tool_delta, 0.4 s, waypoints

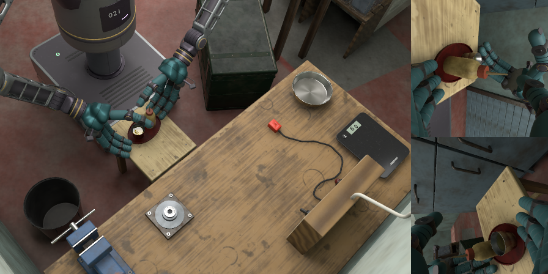R -144 1636 888, 88 44 -19, -46 88 -12, 167, tips 0 -99 232, 37 96 235, 0 96 235, -37 104 233. L -97 1644 1041, -53 45 -71, -28 -89 -36, 171, tips 0 99 232, 37 -102 233, 0 -101 233, -37 -98 234. Camera 2173, 8 87 48, 100 -9 0

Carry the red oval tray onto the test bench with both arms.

R496493499503500505499t500499500i500499500m500499500r500490502 L499510502495499500483t500500500i500512503m500507502r500502500
